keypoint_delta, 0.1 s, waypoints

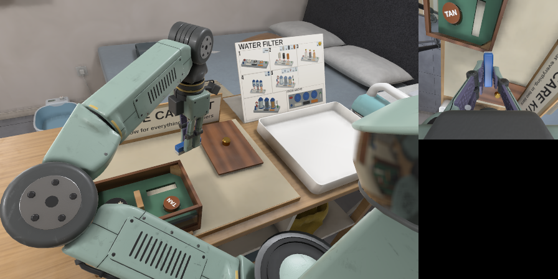R -25 439 503, 0 100 -2, -64 1 76, 17. Base. Camera 1458, 4 65 76, 100 -6 0

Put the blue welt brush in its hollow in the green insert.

R452508436483499486505502482 B500500500
